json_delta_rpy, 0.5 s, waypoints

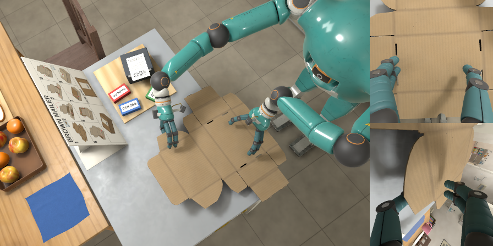R 780 -108 850, 37 72 -59, -10 66 74, 52, tips 0 -35 146, 12 33 146, -12 33 146. L 533 25 826, 62 0 -78, -7 -100 -5, 126, tips 0 74 145, 12 -72 146, -12 -72 146. Base. Camera 850 293 2018, -13 -34 -93, -84 54 -8

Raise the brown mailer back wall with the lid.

{"right": {"position": {"x": -1.4, "y": 1.5, "z": 2.4}, "rotation": {"roll": -0.2, "pitch": -0.9, "yaw": 1.0}, "grip": 0.43, "thumb": {"thumb_x": 0.0, "thumb_y": -1.0, "thumb_z": 0.0}, "index": {"index_x": 0.0, "index_y": 0.6, "index_z": -0.1}, "middle": {"middle_x": 0.0, "middle_y": 0.6, "middle_z": -0.1}}, "left": {"position": {"x": 42.4, "y": 0.3, "z": -20.5}, "rotation": {"roll": 0.1, "pitch": -13.0, "yaw": 0.1}, "grip": 0.80, "thumb": {"thumb_x": 0.0, "thumb_y": -14.2, "thumb_z": 2.3}, "index": {"index_x": 0.0, "index_y": 17.8, "index_z": 1.4}, "middle": {"middle_x": 0.0, "middle_y": 17.3, "middle_z": 1.4}}, "base": {"forward": 0.0, "left": -0.2, "turn_left": 0.0}}
